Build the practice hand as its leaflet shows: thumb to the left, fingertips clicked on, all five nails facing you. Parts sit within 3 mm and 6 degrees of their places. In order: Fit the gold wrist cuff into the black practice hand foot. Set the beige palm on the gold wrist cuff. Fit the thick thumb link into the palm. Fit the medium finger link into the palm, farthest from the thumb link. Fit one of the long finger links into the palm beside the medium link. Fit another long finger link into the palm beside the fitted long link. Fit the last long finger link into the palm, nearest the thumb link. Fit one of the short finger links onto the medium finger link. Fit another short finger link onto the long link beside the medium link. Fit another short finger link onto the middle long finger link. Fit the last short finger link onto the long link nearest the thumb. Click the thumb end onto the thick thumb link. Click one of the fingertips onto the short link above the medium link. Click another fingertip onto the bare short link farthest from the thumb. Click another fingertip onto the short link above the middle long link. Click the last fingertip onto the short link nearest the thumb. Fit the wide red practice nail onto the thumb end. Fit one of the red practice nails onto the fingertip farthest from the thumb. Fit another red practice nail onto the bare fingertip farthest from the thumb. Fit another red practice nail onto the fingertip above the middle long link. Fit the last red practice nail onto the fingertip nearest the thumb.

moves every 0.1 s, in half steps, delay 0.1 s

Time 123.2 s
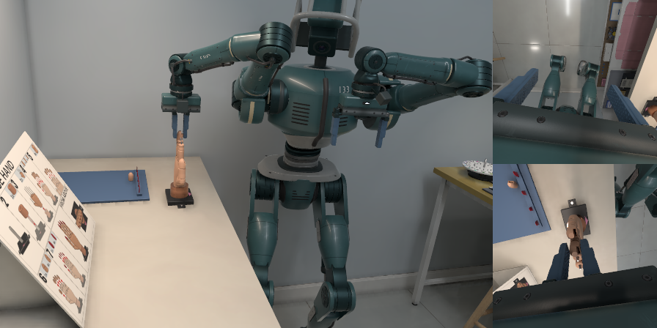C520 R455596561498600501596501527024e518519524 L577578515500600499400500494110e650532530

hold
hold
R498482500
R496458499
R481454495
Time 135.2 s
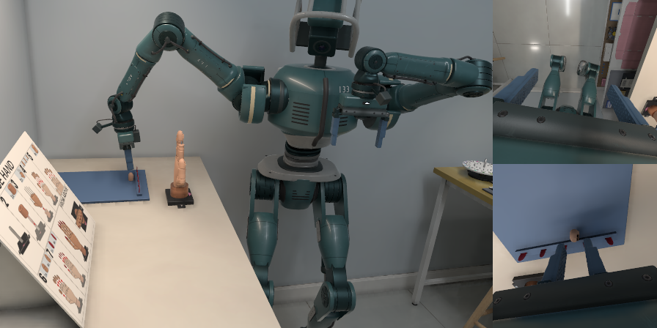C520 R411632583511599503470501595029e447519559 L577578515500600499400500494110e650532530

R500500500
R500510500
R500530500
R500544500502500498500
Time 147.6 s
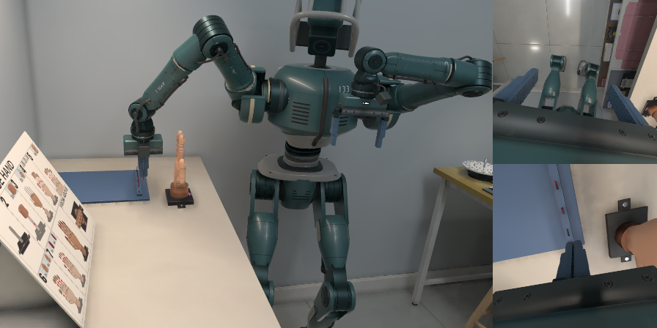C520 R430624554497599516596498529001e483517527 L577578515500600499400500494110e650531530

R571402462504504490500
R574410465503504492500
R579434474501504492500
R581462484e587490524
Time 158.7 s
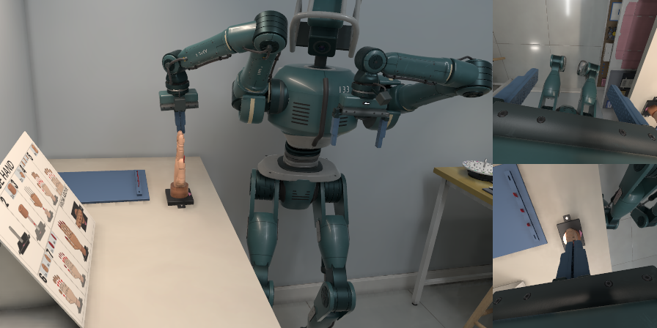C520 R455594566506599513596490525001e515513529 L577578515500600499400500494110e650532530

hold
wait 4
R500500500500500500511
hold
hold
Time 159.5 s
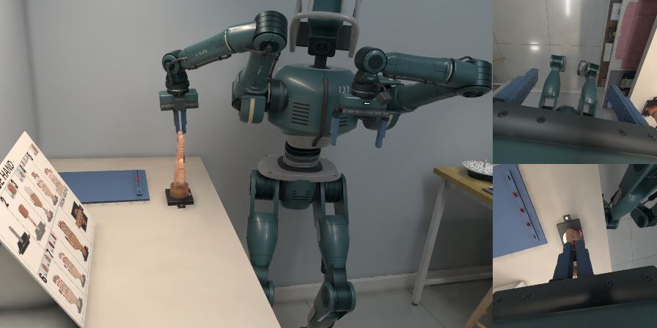C520 R455594566506599513596490525011e515513529 L577578515500600499400500494110e650532530

hold
R498494502500502500504
R493474503
R482462509500500500500
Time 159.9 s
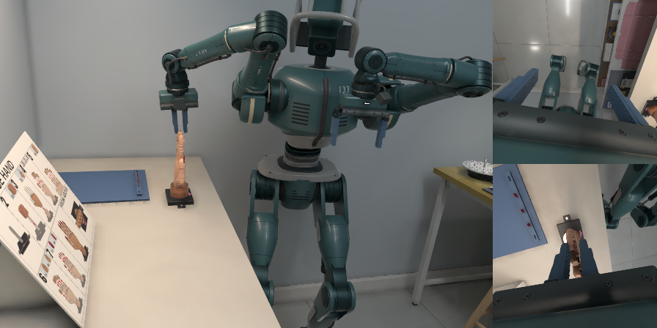C520 R455592567507599513597490524016e515513529 L577578515500600499400500494110e650532530

R460472522
R438498535
R420538544496498501500e383478520
R416572548491498503500e363480533
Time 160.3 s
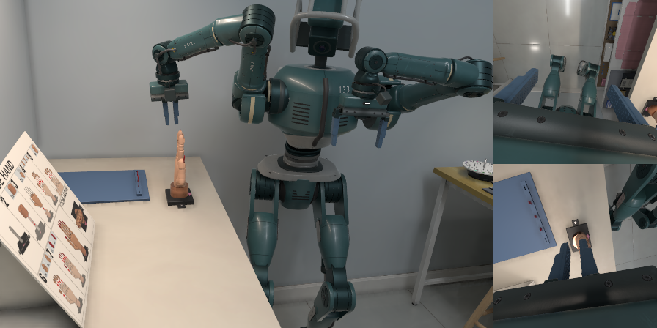C520 R445589572506599513597490524016e507510530 L577578515500600499400500494110e650532530

R420596546491498505500e357492545
R427606541491496507500
R429608538489496506500
R431606538489498506500
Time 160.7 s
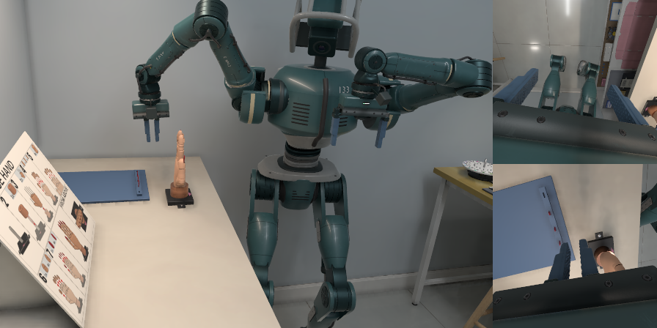C520 R428609582504600506596495527016e477508539 L577578515500600499400500494110e650532530

R438602535491498507500
R449588529493498507500
R467564517
R485540508498500502500
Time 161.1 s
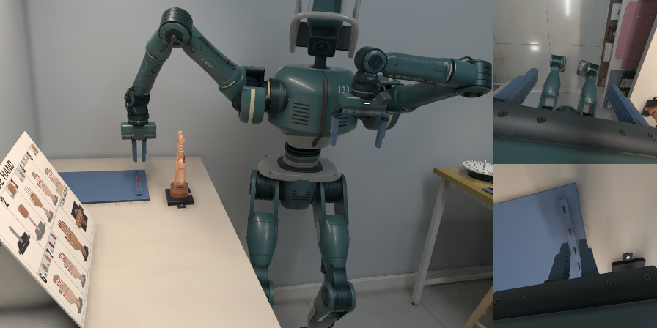C520 R417630589501600500596499528016e452515554 L577578515500600499400500494110e650532530

R494520501
R498506500500500502500
hold
hold
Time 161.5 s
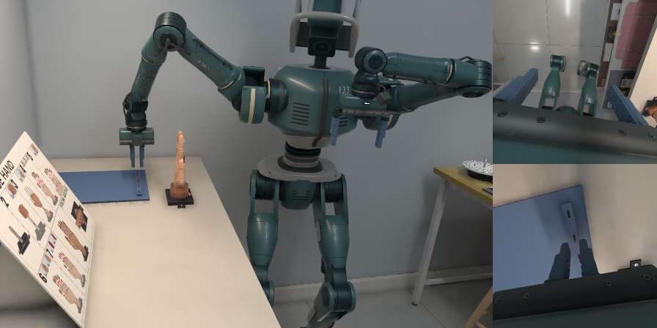C520 R415633589500600499596500528016e448519557 L577578515500600499400500494110e650532530

R500512500
R500524500
R500528500
R500524500
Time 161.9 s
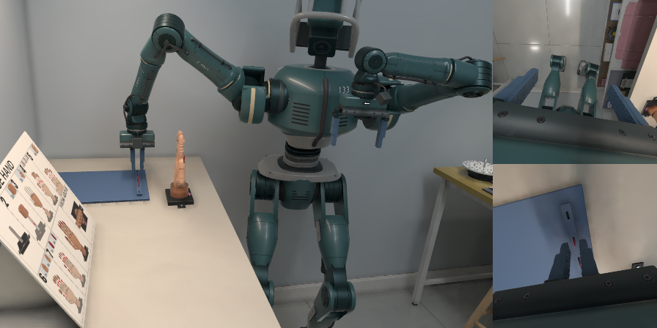C520 R415637589500600500596500528016e447520558 L577578515500600499400500494110e650532530

R502514500
hold
hold
R500500500500500500484
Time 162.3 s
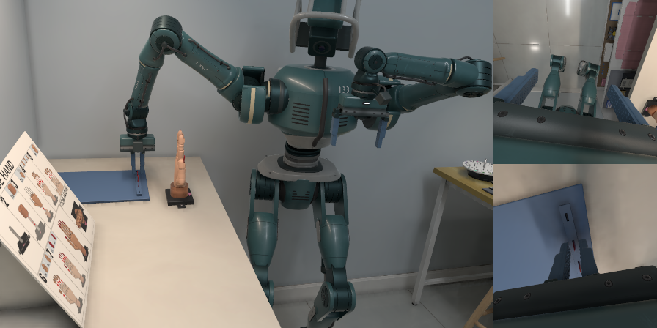C520 R416639589500600500596500528016e445521559 L577578515500600499400500494110e650532530

hold
hold
hold
hold
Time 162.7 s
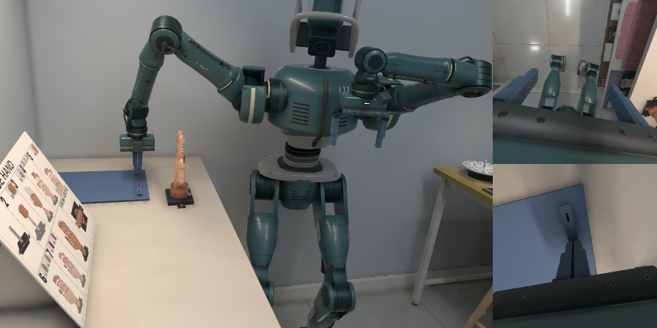C520 R416639589500600500596500528001e445521559 L577578515500600499400500494110e650532530

hold
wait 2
R502474498
R507444495
R527414482500500498500
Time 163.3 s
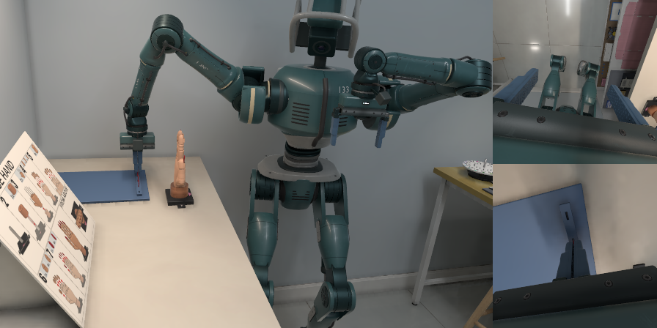C520 R416636589500600499596500528001e446520558 L577578515500600499400500494110e650532530

R548398467501502496500e591442445
R561390459503502494500e612444441
R565388458503502492500
R566390456501500492500
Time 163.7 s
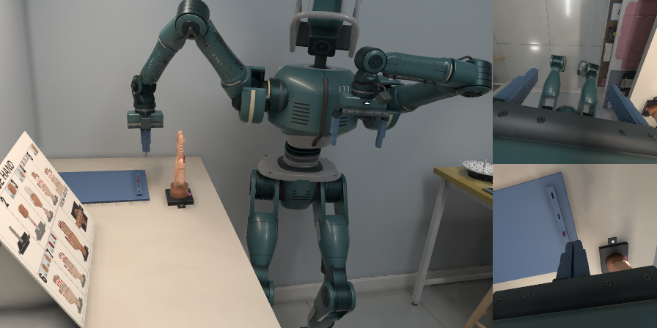C520 R426614582502600501596498527001e464509548 L577578515500600499400500494110e650531530

R566390454501500492500
R568392454501502492500
R570400454501502492500e623496477
R572424452501502494500e616504486
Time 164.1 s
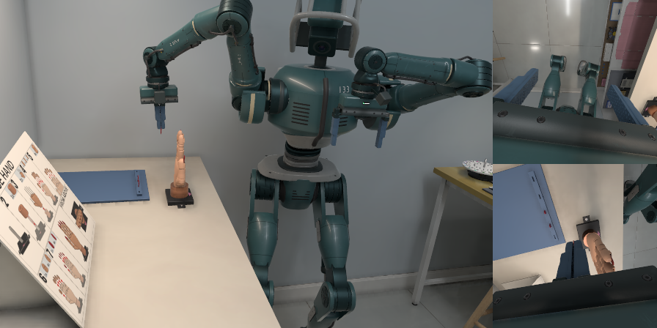C520 R440590572507600501596493527001e492504537 L577578515500600499400500494110e650532530

R572452451501500494500e607514488
R563480457501500496500e586520491
R550496465e564518494
R527502480e535510495
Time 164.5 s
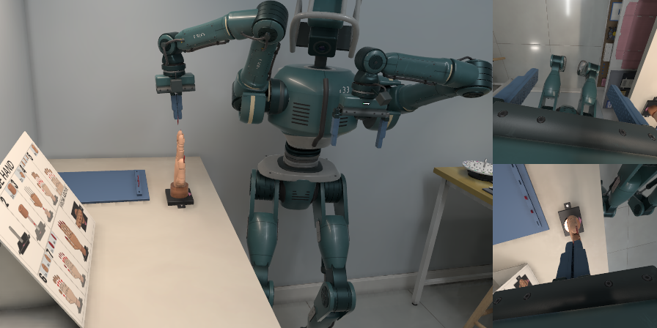C520 R454582563509600502596491526001e515507535 L577578515500600499400500494110e650532530

R509502493e510502500
hold
hold
hold
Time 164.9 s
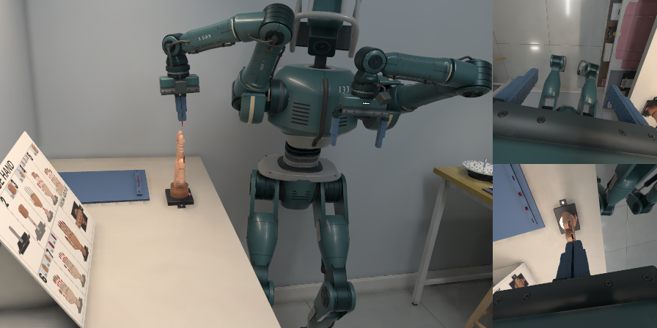C520 R456582561510600502596490526001e519508534 L577578515500600499400500494110e650532530

R500504500
R500508500
R502512500
R502512500500502500500
R500512500
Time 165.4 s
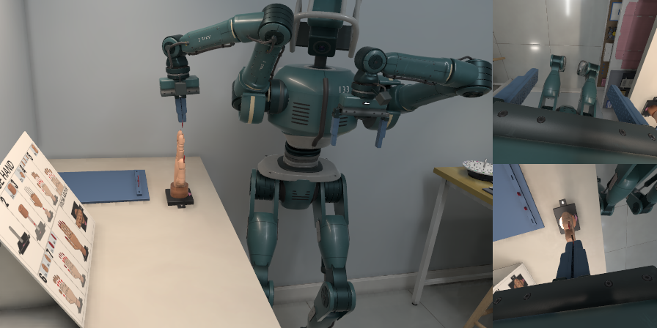C520 R456583561510600502596490526001e519508534 L577578515500600499400500494110e650532530

R500512500
R498510500
R496510499
R496510499
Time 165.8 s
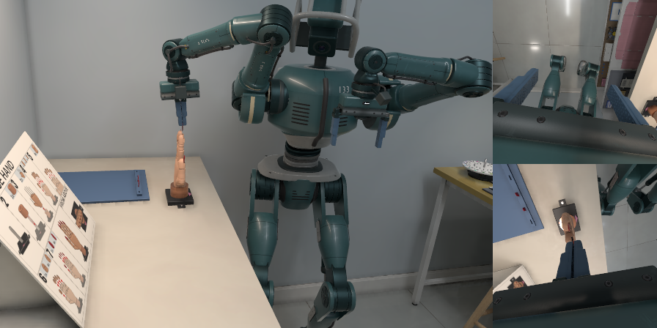C520 R456586561510600501596490525001e518509533 L577578515500600499400500494110e650532530

R498512500
R500512500
R502510500
R502510502
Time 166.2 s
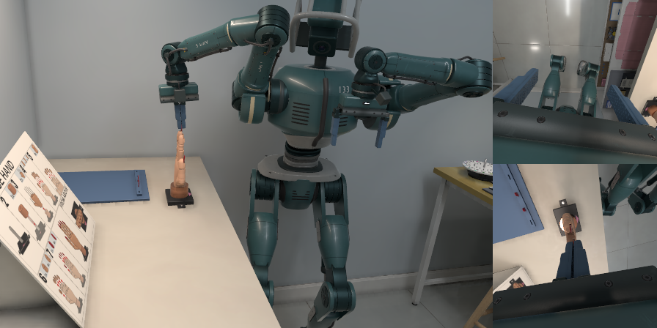C520 R456588561510600502596490525001e516509532 L577578515500600499400500494110e650532530

R500510502
R500508500
R500500500
hold
